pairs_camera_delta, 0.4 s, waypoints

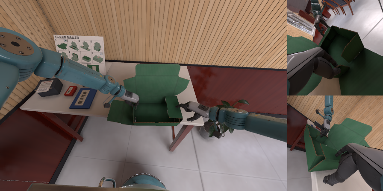R 221 99 581, -35 40 85, -65 -75 10, 53, tips 15 2 124, 15 95 125, 6 44 74. L -62 57 641, 1 47 88, -100 -2 2, 0, tips 18 -41 123, 19 -53 124, 7 -45 62. Base. Head 3 49. Camera 1358, 0 -66 -75

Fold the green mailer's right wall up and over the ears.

R: position x=-11 y=+13 z=-10 rotation rx=-1.6 ry=+14.0 rz=+10.8 grip=+1 thumb thumb_x=+0 thumb_y=-1 thumb_z=+0 index index_x=+1 index_y=-3 index_z=+1 middle middle_x=+0 middle_y=+0 middle_z=-1 | L: position x=-1 y=+1 z=+3 rotation rx=+0.0 ry=-0.2 rz=+0.0 thumb thumb_x=+5 thumb_y=-16 thumb_z=-7 index index_x=+2 index_y=+18 index_z=-9 middle middle_x=+0 middle_y=+0 middle_z=+0 | base forward=+0 left=+0 turn_left=+0.0 | head pan=+0.0 tilt=-0.1
